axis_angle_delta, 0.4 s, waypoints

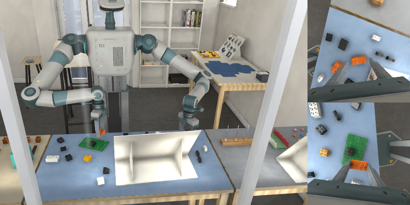R 405 -80 76, 0 1 -100, -95 32 0, 63. L 508 424 51, 0 0 -100, 90 44 0, 84. Base. Camera 1714 17 934, -88 15 -45, 15 99 3

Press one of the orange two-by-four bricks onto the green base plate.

right position: 0.1 -7.9 -2.6; rotation: -0.11 0.05 -0.99 5.9; gripper: 5.3
left position: 0.0 0.0 0.0
base: 0.0 0.0 0.0
